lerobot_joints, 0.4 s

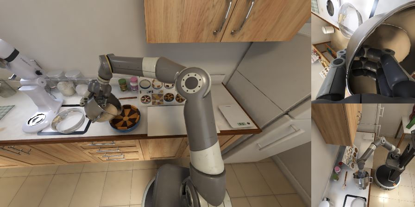R joints -14 43 62 77 -28 68 107, 366 615 231, -28 50 -82, 40 -72 -57, 8, tips 0 -54 187, 30 -20 136, 0 -23 132, -30 -17 138. Torso joints 740. Base. Head 11 47. Camera 19 173 694, 67 13 -73, 18 -98 0
{"j1.pos": -14.1, "j2.pos": 42.5, "j3.pos": 62.4, "j4.pos": 77.3, "j5.pos": -28.1, "j6.pos": 68.5, "j7.pos": 107.2, "grip.pos": 5, "thumb_x.pos": 0.0, "thumb_y.pos": -54.2, "thumb_z.pos": 187.5, "index_x.pos": 30.3, "index_y.pos": -19.8, "index_z.pos": 136.4, "middle_x.pos": 0.0, "middle_y.pos": -22.8, "middle_z.pos": 132.5, "ring_x.pos": -30.3, "ring_y.pos": -17.2, "ring_z.pos": 137.6, "t1.pos": 739.7, "forward.pos": 0.0, "left.pos": 0.0, "turn_left.pos": 0.0, "pan.pos": 10.7, "tilt.pos": 47.1}

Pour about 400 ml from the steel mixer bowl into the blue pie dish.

{"j1.pos": -14.2, "j2.pos": 42.2, "j3.pos": 62.4, "j4.pos": 77.1, "j5.pos": -28.3, "j6.pos": 69.1, "j7.pos": 107.1, "grip.pos": 0, "thumb_x.pos": 0.0, "thumb_y.pos": -36.9, "thumb_z.pos": 188.2, "index_x.pos": 30.3, "index_y.pos": -26.1, "index_z.pos": 127.5, "middle_x.pos": 0.0, "middle_y.pos": -25.5, "middle_z.pos": 127.7, "ring_x.pos": -30.3, "ring_y.pos": -23.3, "ring_z.pos": 130.8, "t1.pos": 740.1, "forward.pos": 0.0, "left.pos": 0.0, "turn_left.pos": 0.0, "pan.pos": 10.6, "tilt.pos": 47.1}
